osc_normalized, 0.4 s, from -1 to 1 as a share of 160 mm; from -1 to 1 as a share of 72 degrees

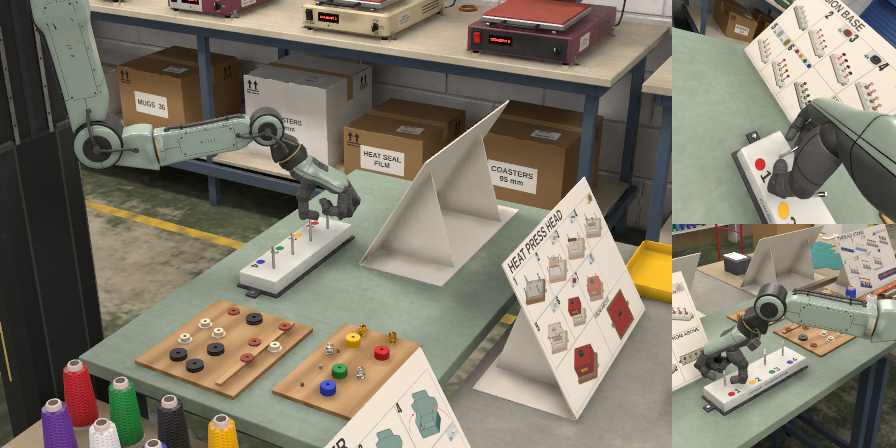R 452 342 53, 0 0 -100, 82 57 0, 24, tips 22 27 129, 22 85 130, 8 55 94, -13 48 80. Base. Camera 1587 -1248 988, -52 74 -43, 82 57 -2

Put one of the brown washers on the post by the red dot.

[0.018, -0.039, 0.089, 0.000, 0.000, 0.000, 0.60, 0.000, 0.000, 0.000, 0.000, 0.000, 0.000, 0.000, -0.008, -0.015, 0.000, 0.000, 0.000, 0.000, 0.000, 0.000]
